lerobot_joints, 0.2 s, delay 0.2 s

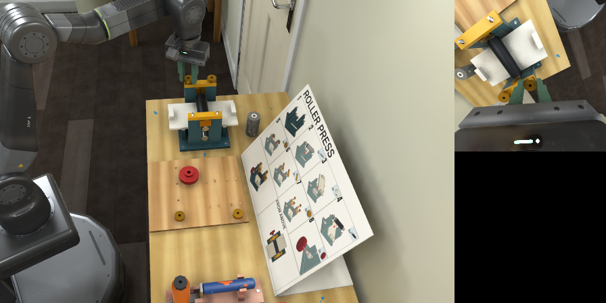R joints -5 32 53 0 94 143, 615 -19 152, 0 0 -100, -67 74 0, 25. Torso joints 227. Base. Camera 198 -833 937, 37 52 -77, 85 -52 5
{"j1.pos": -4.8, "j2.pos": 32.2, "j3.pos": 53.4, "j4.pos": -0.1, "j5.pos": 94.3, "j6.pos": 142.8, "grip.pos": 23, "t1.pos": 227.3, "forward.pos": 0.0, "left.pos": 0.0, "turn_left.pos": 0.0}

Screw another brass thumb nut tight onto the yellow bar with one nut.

{"j1.pos": -4.8, "j2.pos": 32.3, "j3.pos": 53.4, "j4.pos": -0.1, "j5.pos": 94.4, "j6.pos": 142.4, "grip.pos": 32, "t1.pos": 227.3, "forward.pos": -0.1, "left.pos": -0.1, "turn_left.pos": 0.0}
